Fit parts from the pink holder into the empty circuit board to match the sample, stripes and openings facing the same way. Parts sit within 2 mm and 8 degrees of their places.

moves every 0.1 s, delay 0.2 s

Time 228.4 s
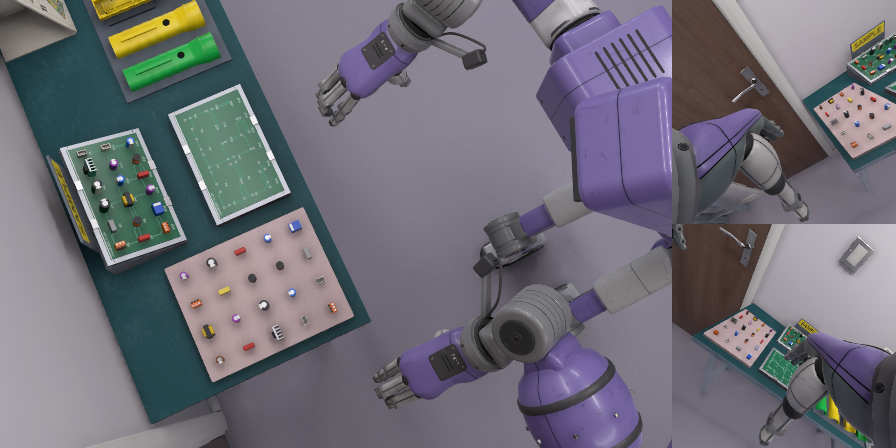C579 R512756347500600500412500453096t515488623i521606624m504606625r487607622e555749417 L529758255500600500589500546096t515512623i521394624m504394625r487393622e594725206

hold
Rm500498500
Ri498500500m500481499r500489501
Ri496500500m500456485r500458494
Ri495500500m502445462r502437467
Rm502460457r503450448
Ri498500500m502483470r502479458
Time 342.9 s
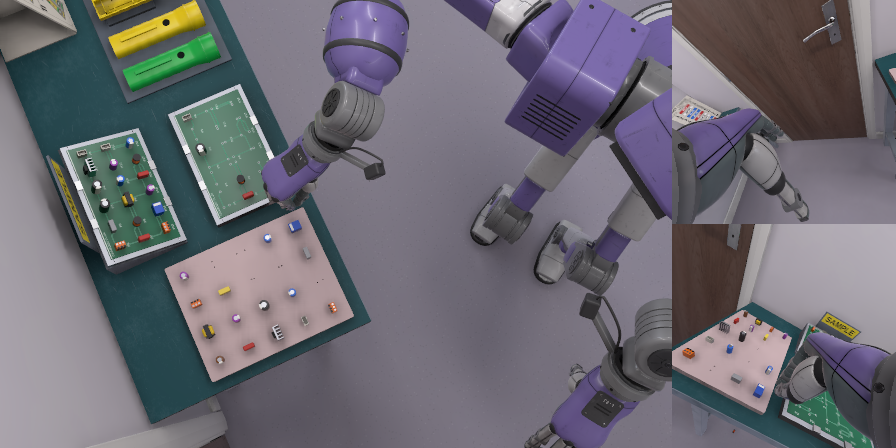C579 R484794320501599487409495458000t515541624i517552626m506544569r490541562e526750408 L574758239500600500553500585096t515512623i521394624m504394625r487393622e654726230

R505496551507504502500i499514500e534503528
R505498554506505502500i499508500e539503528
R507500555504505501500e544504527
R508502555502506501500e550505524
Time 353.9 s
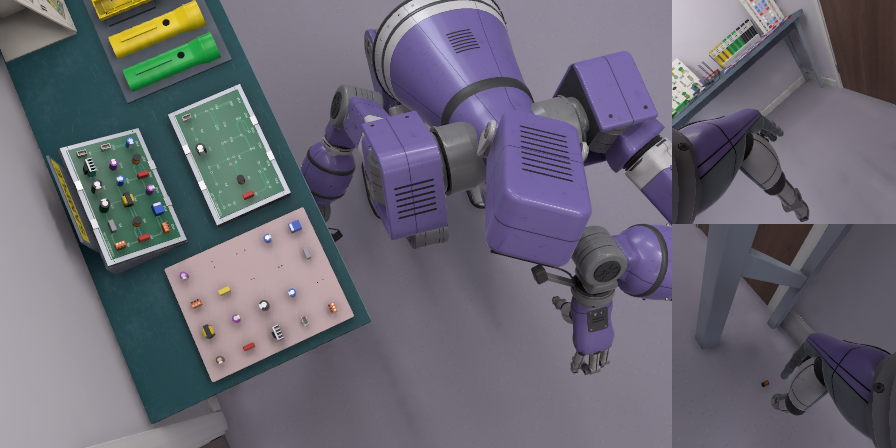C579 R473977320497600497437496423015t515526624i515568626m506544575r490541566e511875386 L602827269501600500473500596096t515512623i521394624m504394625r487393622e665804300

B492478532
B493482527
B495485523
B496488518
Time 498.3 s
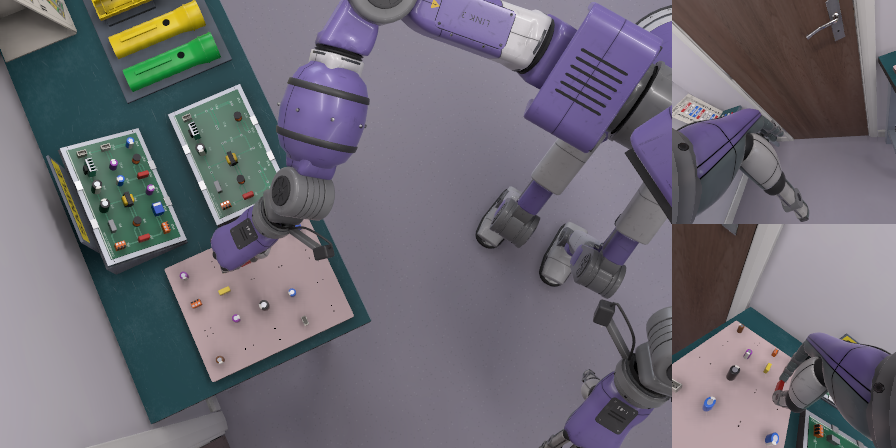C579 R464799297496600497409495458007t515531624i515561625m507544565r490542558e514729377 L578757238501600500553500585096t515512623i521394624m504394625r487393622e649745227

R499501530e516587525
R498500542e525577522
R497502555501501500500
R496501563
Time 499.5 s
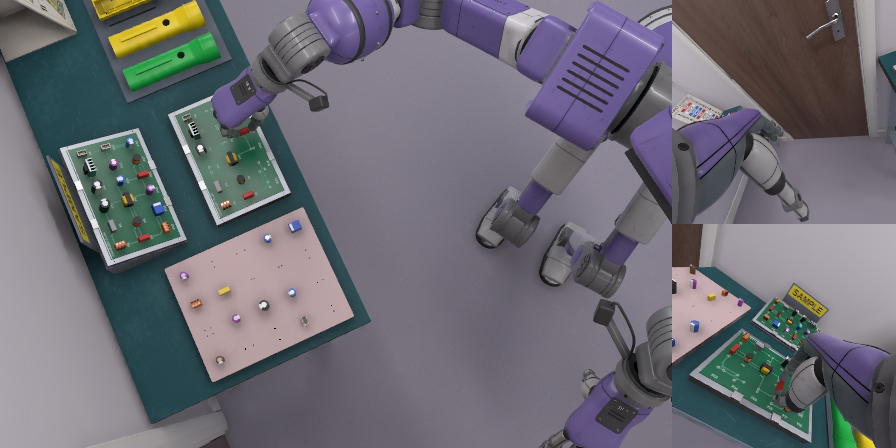C579 R462801351496600497409495459007t515531624i515561625m507544565r490542558e541785404 L578757237501600500553500585096t515512623i521394624m504394625r487393622e649745227

R500506500
R500504500
hold
R500501500
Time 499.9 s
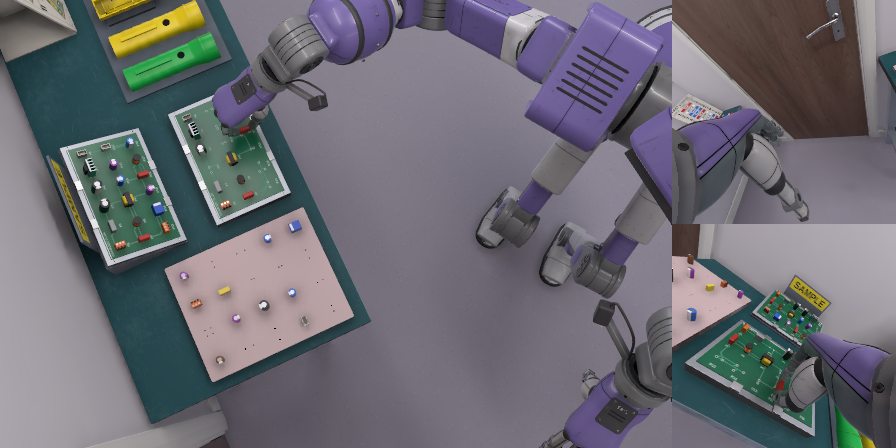C579 R462805353496600498409495459007t515531624i515561625m507544565r490542558e543786404 L578757237501600500553500585096t515512623i521394624m504394625r487393622e649745227

hold
hold
R500502500
R499503500
R498503499
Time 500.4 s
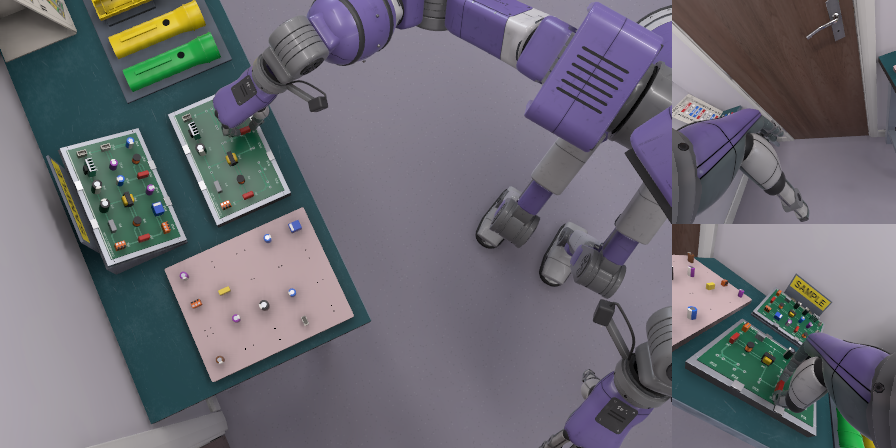C579 R462806353496600498409495459007t515531624i515561625m507544565r490542558e543786404 L578757237501600500553500585096t515512623i521394624m504394625r487393622e649745227

hold
R500500500
R502500501
R501501501
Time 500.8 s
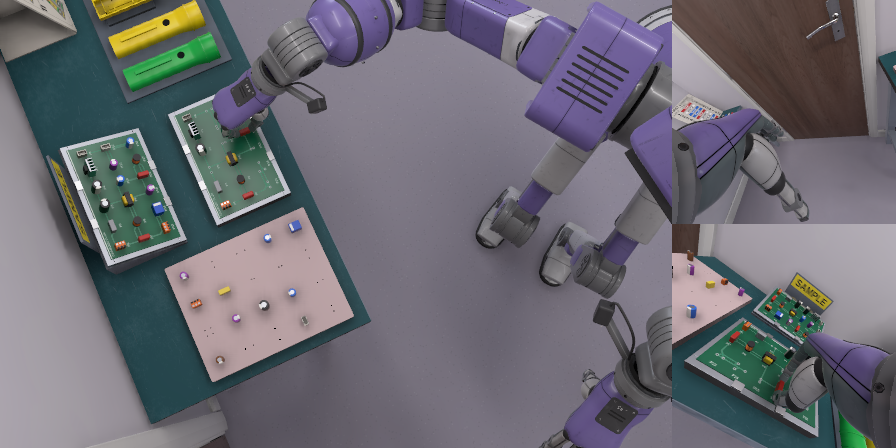C579 R462807352496600498409495459007t515531624i516561625m507544565r490542558e543787404 L578757237501600500553500585096t515512623i521394624m504394625r487393622e649745227

R500502500
hold
hold
hold
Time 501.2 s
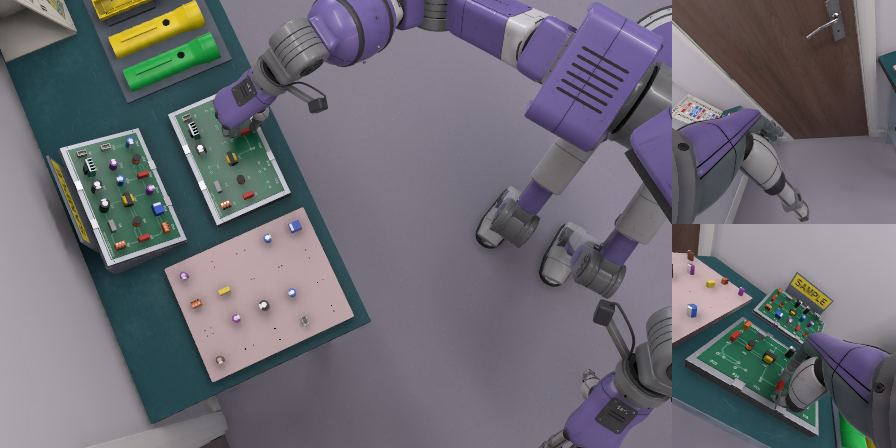C579 R462807352496600498409495459007t515531624i515561625m507544565r490542558e543787404 L578757237501600500553500585096t515512623i521394624m504394625r487393622e649745227

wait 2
R500501500t500504499i500497499
Rt501500500i500499500
Rt500499500i500501500
Rt500498500i500501500
Rt500498500i500502500
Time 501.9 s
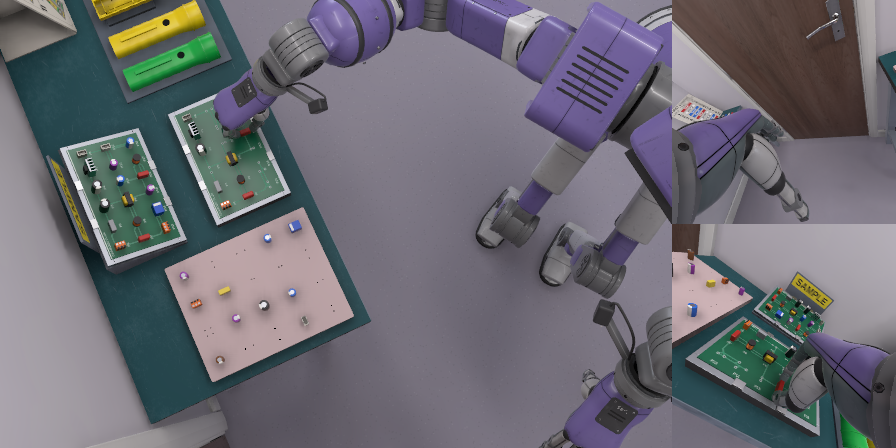C579 R462808352496600498409495459008t516530624i515562626m507544565r490542558e543787404 L578757237501600500553500585096t515512623i521394624m504394625r487393622e649745227

Rt500498500i500503500
R500497500m500500501r500500501
R500492500i500502500m500499505r500499504
R500484498m500500504r500499505
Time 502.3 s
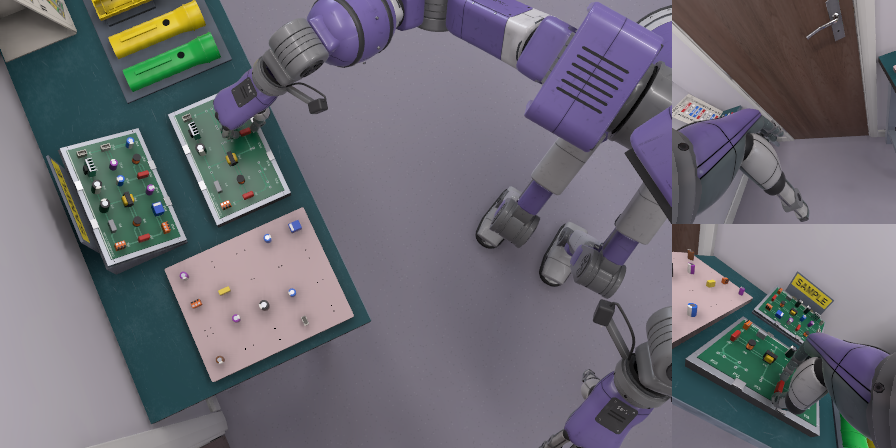C579 R462808352496600498409495459012t515528624i515564625m507544565r490542558e543787404 L578757237501600500553500585096t515512623i521394624m504394625r487393622e649745227

R502480494500498499500i500501500m500500503r500499505
R507484478500495499500m500500502r500499504
R512491462500491500500
R516497447501488500500m500500502r500500502
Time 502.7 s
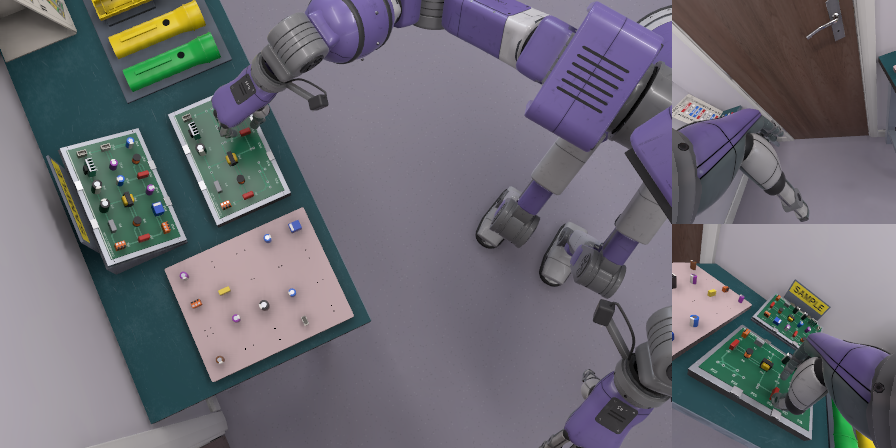C579 R463801351496600498410496458013t515528624i515566626m507544569r490541563e541785404 L578757237501600500553500585096t515512623i521394624m504394625r487393622e649745227

R519499440500486500500m499500502
R520500437500486500500m499500502e477480488
R520500437499486500500m500500502e475474486
R520500437499485500500m500500502
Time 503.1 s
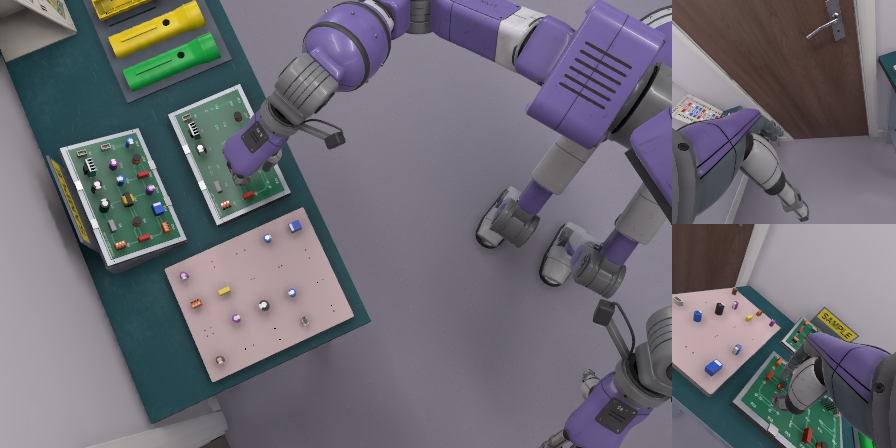C579 R470800328496600498418496442013t515528624i516567626m506543571r490540566e534780400 L578757237501600500553500585096t515512623i521394624m504394625r487393622e649745227

R520500438499485500500m500500502
R516500451499489500500
R511500465499492500500e481446485
R508500473499494500500e484425482
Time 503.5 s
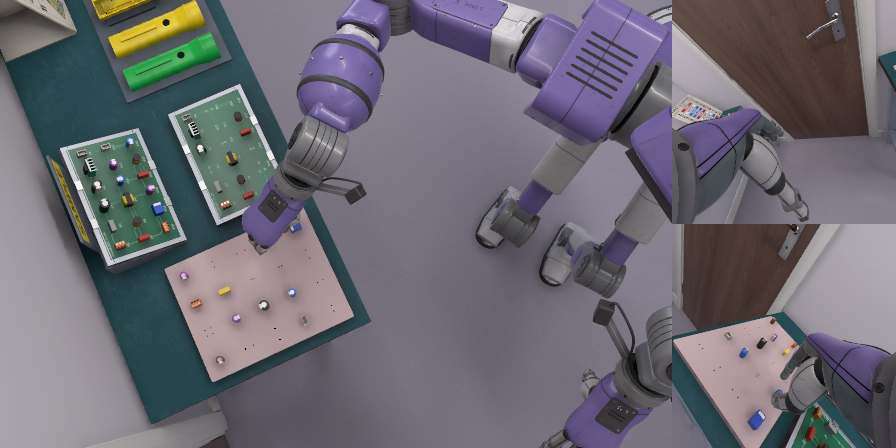C579 R478800302497600498432496427013t515528624i516567626m506543574r490540566e522766393 L578757237501600500553500585096t515512623i521394624m504394625r487393622e649744227

R507499474499494500500e489420473
R508502473499494499500e493444468
R509506472499494499500e494466466
R507513479499495499500e495485474
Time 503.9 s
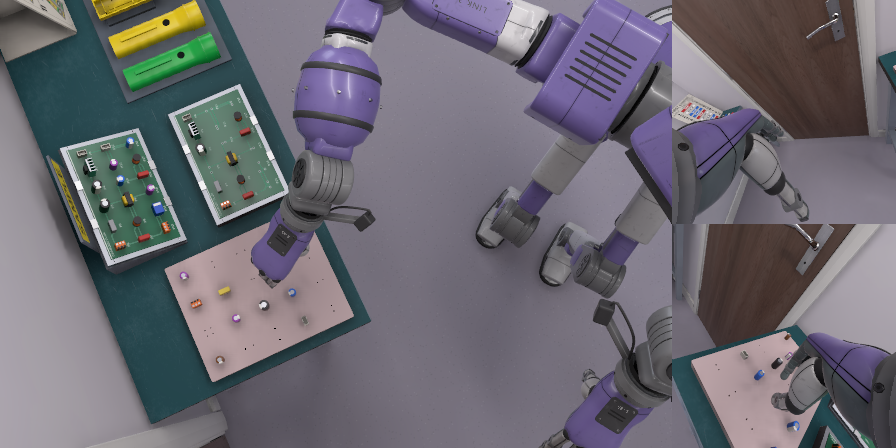C579 R481800291497600498439496421013t515527624i516567626m506543574r490540566e515737384 L578757237501600500553500585096t515512623i521394624m504394625r487393622e649744227

R504519489e496498484
R500519497e497504492
R500514500e498504496
R500508500
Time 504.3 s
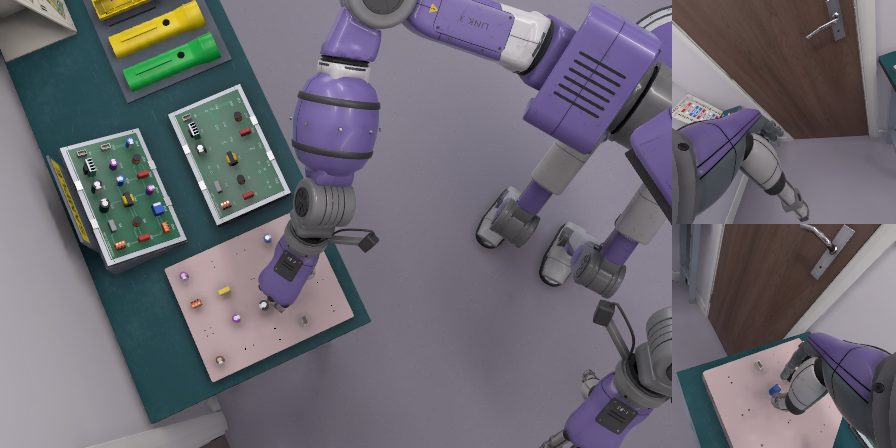C579 R484806284498600497443497418013t515527624i516567626m506543574r490540566e513728373 L578757237501600500553500585096t515512623i521394624m504394625r487393622e649745227

R500505500
hold
hold
hold
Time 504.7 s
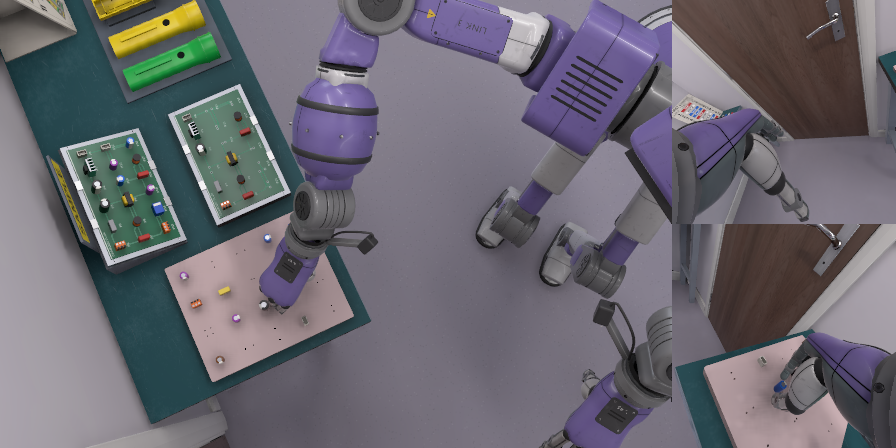C579 R483809284498600497443496418013t515527624i516567626m506543574r490540566e513729371 L578757237501600500553500585096t515512623i521394624m504394625r487393622e649745227

Rt500504500i500495500
hold
Rt500504500i500495500
Rt499504500i500494500
Ri500494500
Rt500504500i501494500
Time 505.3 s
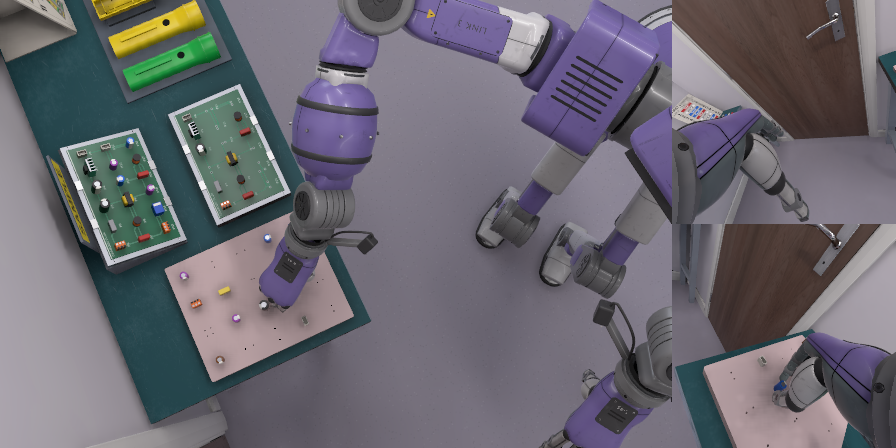C579 R483809284498600497443496418007t516531624i516562626m506543574r490540566e513729371 L578757237501600500553500585096t515512623i521394624m504394625r487393622e649745227

Rt500501500i500497499
Rt501504499i501495498m500500499r500500499
R500501500m500500497r500500497
R500502500t501506499i501494499
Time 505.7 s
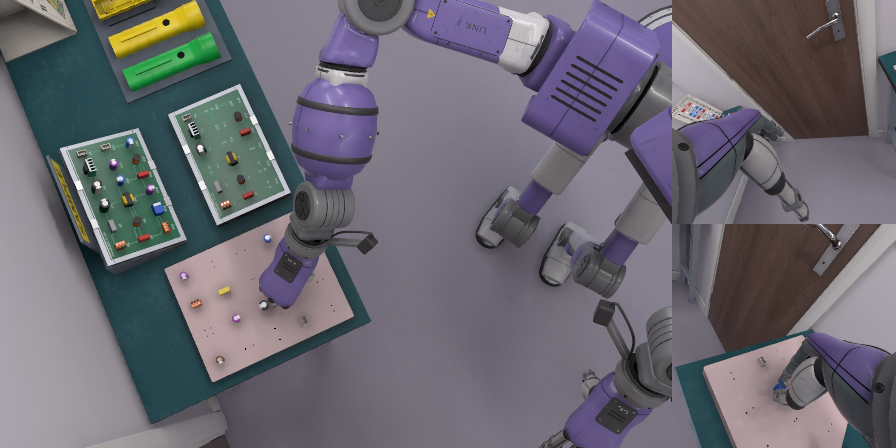C579 R483809284498600497443496418002t515533625i516558626m506543574r490540566e512729371 L578757237501600500553500585096t515512623i521394624m504394625r487393622e649745227

R500499500m500500497r500500497
R500493500m500500497r500501498
R500484501
R499473503
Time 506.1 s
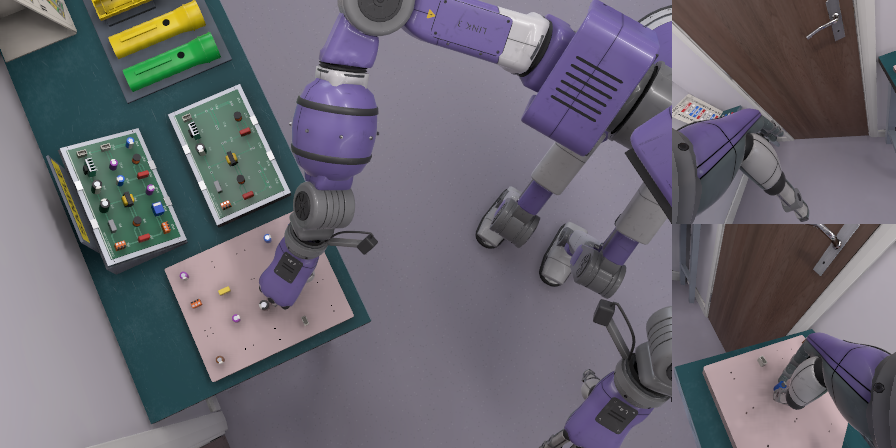C579 R483809284498600497443496418002t515534625i516557626m506543571r490540563e512729371 L578757237501600500553500585096t515512623i521394624m504394625r487393622e649745227

R494474512
R486483526500500501500
R483494533e508557542
R488499527
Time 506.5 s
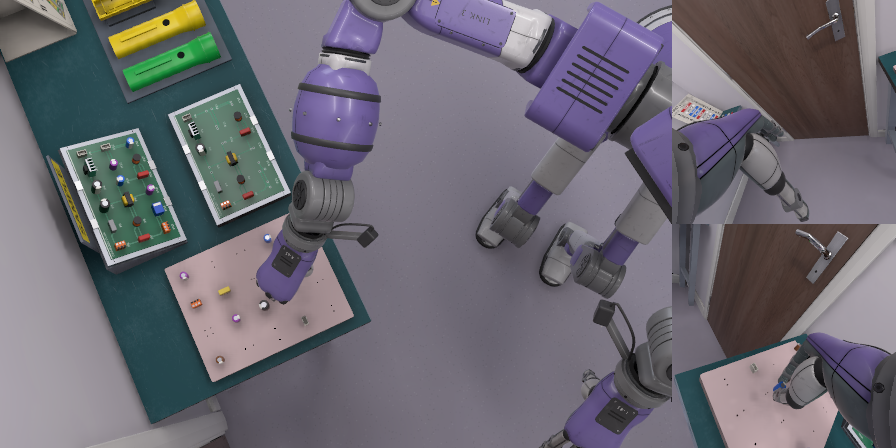C579 R482799287498600496443496418002t515533625i516557626m506543569r490541561e515731381 L578757237501600500553500585096t515512623i521394624m504394625r487393622e649745227

R491502521
R491502520
R489501524501501500500
R484500533
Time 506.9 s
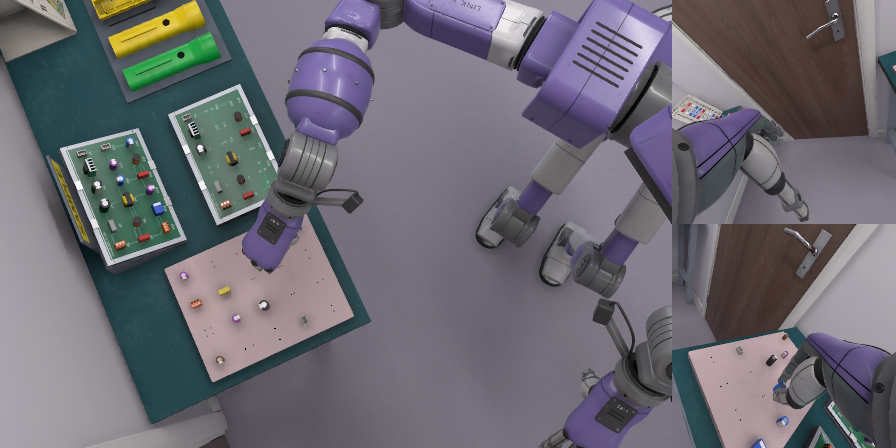C579 R477799297497600495443495418002t515533625i516557626m506543569r490541561e518756389 L577757238501600500553500585096t515512623i521394624m504394625r487393622e649745227

R480500542
R478501548
R477500549
R476500548501501500500
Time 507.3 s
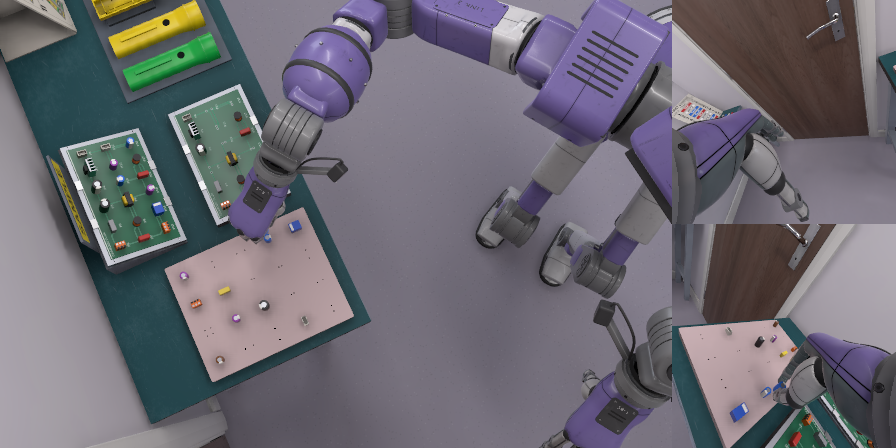C579 R471799310497600496443495418002t515533625i516557626m506543569r490541561e524770393 L578757237501600500553500585096t515512623i521394624m504394625r487393622e649745227

R476500547
R477500547
R478500546
R482502537
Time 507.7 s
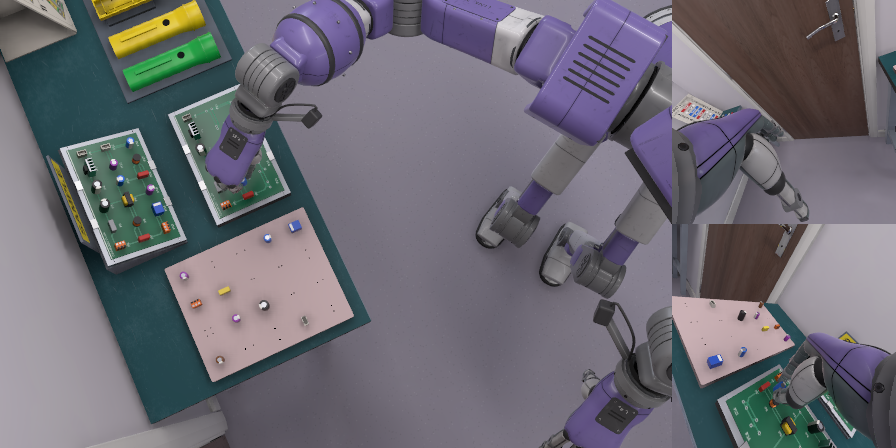C579 R460799333497600496442495419002t515533625i516557626m506543569r490541561e530777397 L578757237501600500553500585096t515512623i521394624m504394625r487393622e649745227

R486505528
R492511515
R497514505
R500512501
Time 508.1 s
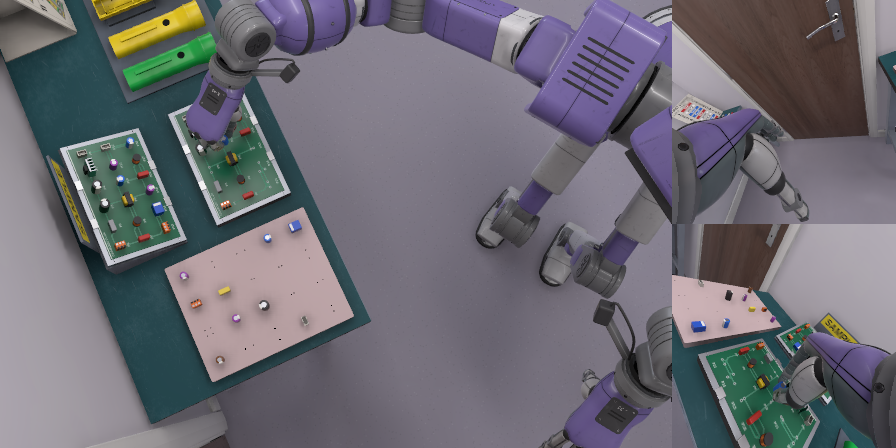C579 R454800347498600496442495419002t515533625i516557626m506543569r490541561e530777398 L578757237501600500553500585096t515512623i521394624m504394625r487393622e649745227

R500508500500501500500
R500505500
hold
R500501500
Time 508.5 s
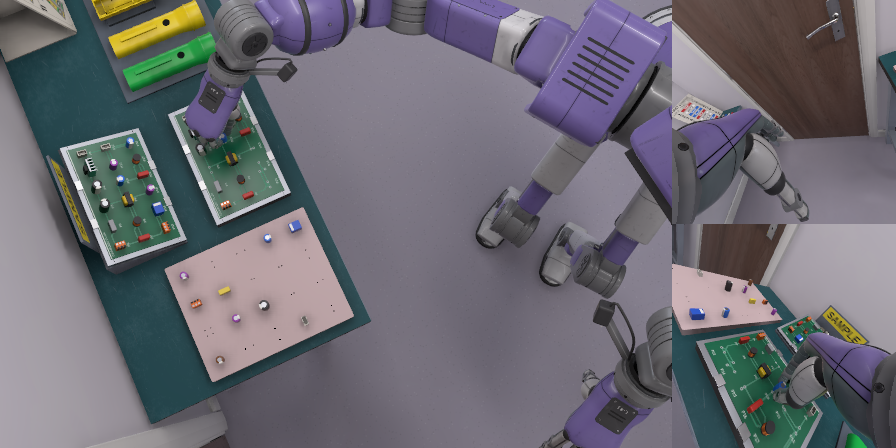C579 R453805348497600496442496419002t515533625i516557626m506543569r490541561e531778398 L578757237501600500553500585096t515512623i521394624m504394625r487393622e649745227

hold
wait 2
R500501499
R499503499500501500500
R499503499
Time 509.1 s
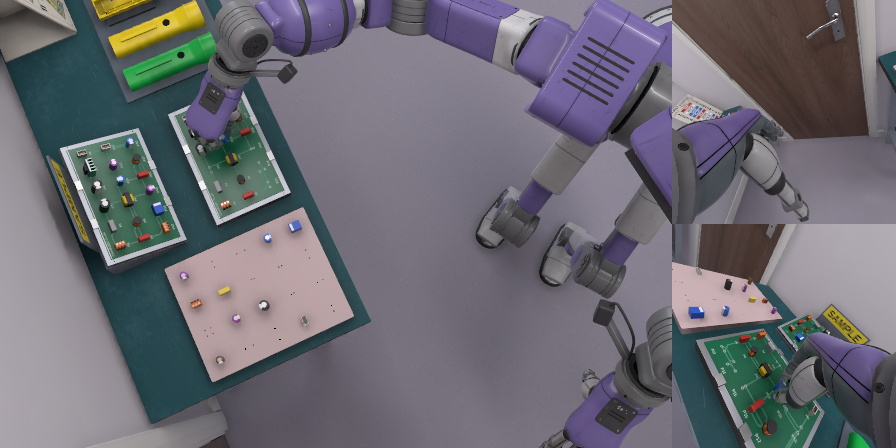C579 R453805348498600496441496419002t515533625i516557626m506543569r490541561e531779398 L578757237501600500553500585096t515512623i521394624m504394625r487393622e649745227

R499501499
R500500500
R501500502
R501501502
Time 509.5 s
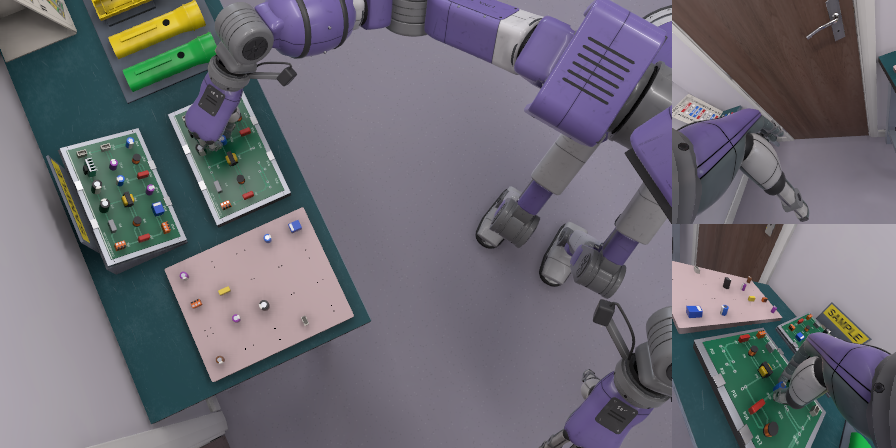C579 R453806348498600496441496420002t515533625i516557626m506543569r490541561e531779398 L578757237501600500553500585096t515512623i521394624m504394625r487393622e649745227

R500502500
hold
hold
hold
